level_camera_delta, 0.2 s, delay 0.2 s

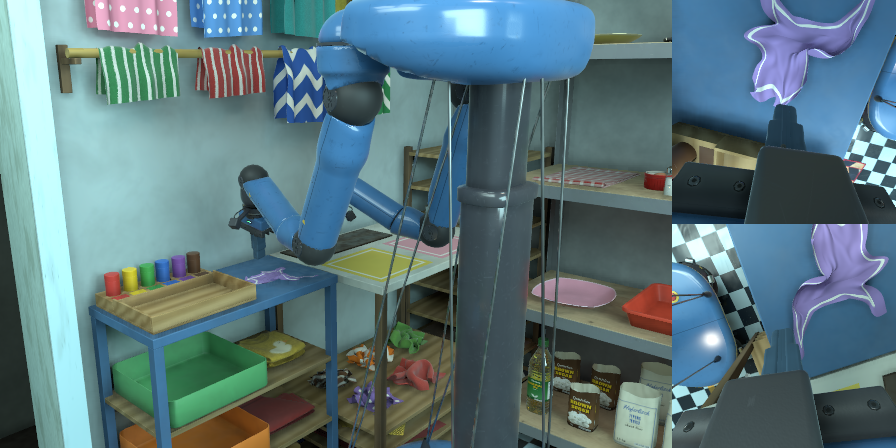R -75 515 1717, -30 94 -13, -62 -9 78, 0. L -217 502 1685, 0 97 24, 73 16 -66, 0. Base. Camera 1323, 0 24 97, 100 1 0

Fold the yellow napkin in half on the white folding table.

R528504496529501512501 L526508455514497523500 B500500500
